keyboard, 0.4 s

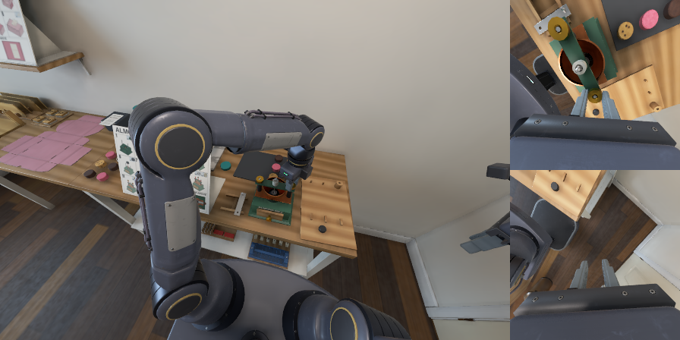R 469 377 115, 0 100 0, 90 0 44, 26. L 129 488 347, 1 100 -1, 70 0 71, 26. Base. Camera 658, 0 76 65, 100 0 0

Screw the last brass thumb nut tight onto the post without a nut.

L> e50 x26
